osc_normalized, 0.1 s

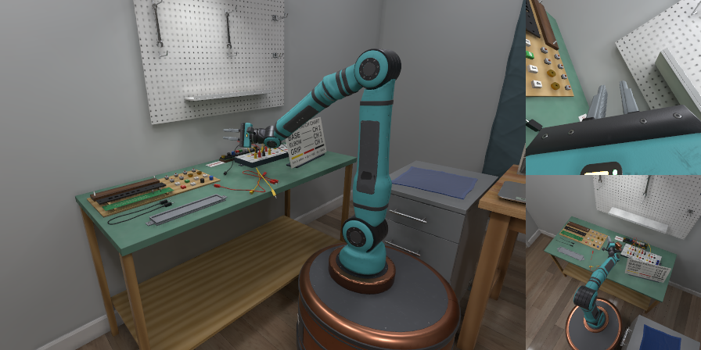R 720 149 950, 80 59 4, 14 -25 96, 24. Base. Camera -418 1000 1252, 68 -65 -34, -70 -72 -2

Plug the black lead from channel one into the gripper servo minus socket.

[0.003, 0.044, 0.002, -0.062, -0.075, 0.055, 0.57, 0.000, 0.000, 0.000]
